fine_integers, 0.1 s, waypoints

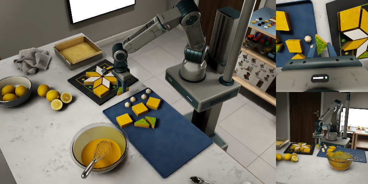R 532 -9 80, 0 0 -100, 14 -99 0, 36. Base. Camera 975 954 1004, -36 -65 -67, -87 49 1
53228,-851,7953,-31337,-2149,24,3558,0,0,0

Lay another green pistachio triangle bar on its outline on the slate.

52906,-6370,7345,-31201,-3793,-63,3386,19,1,3
